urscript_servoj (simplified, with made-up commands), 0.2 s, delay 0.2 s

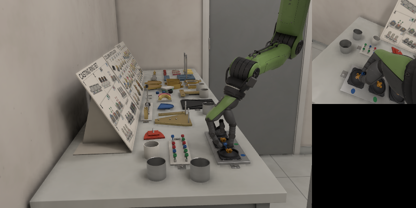R joints -22 14 108 -61 58, 338 -237 48, 1 31 -95, 70 -68 -22, 7, tips 15 32 125, 15 63 126, 7 44 67, -10 42 59. Torso joints 928. Base. Camera 985 229 406, -61 -74 -28, -76 65 -4
servoj([-0.3842, 0.2391, 1.8854, -1.0722, 1.0119])
rq_move(237)
set_thumb([0.015, 0.032, 0.125])
set_index([0.015, 0.063, 0.126])
set_middle([0.007, 0.044, 0.067])
set_ring([-0.010, 0.042, 0.059])
set_torso([0.928])
set_base([0.000, 0.000, 0.0000])

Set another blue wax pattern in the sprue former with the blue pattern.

servoj([-0.3869, 0.2580, 1.9253, -1.1104, 1.0293])
rq_move(236)
set_thumb([0.015, 0.031, 0.125])
set_middle([0.007, 0.044, 0.074])
set_ring([-0.010, 0.041, 0.066])
set_base([0.000, 0.000, -0.0003])
